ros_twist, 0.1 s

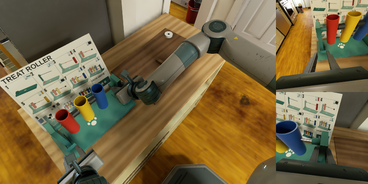R 735 -2 987, 76 -1 -64, -1 -100 0, 20. L 627 314 988, 74 -1 -67, -1 -100 0, 40. Base. Camera 358 244 1623, 37 -40 -84, -73 -68 0

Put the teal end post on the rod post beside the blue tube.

right_twist: {linear: {x: 0.004, y: 0.065, z: 0.000}, angular: {x: 0.00, y: 0.00, z: 0.00}}
right_gripper: {position: 0.000}
left_twist: {linear: {x: 0.000, y: 0.000, z: 0.000}, angular: {x: 0.00, y: 0.00, z: 0.00}}
left_gripper: {position: 0.040}
cmd_vel: {linear: {x: 0.000, y: 0.000}, angular: {z: 0.00}}
